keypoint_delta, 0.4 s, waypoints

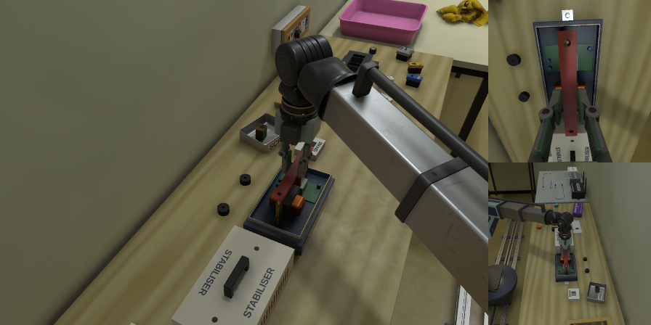R 86 508 555, 0 100 0, 89 0 -46, 20. Camera 639, -2 67 75, 100 3 0

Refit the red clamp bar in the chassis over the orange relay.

R500508500517500490482500508
